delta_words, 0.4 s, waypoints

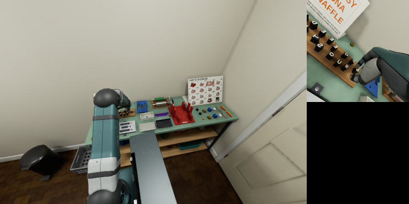R -239 725 694, 6 100 1, -18 0 98, 12, tips 15 28 124, 15 66 126, 6 43 74. Base. Head -105 41. Camera 797, 0 66 75, 100 0 0

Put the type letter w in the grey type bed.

R left 23 down 16 away 8 ccw 2 open 1t500501500i500499500m500500500
